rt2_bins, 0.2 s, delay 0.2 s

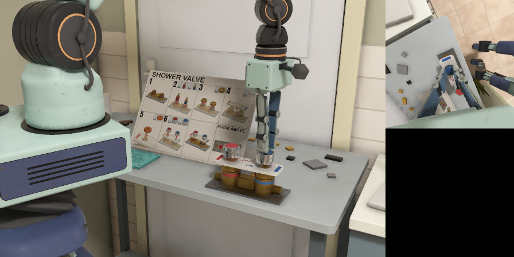R 442 -75 129, 0 0 -100, -97 -26 0, 20. Base. Camera -193 -702 450, 54 78 -31, 82 -57 -1

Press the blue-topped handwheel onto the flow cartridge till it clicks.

0 127 128 123 128 128 128 217 128 128 128
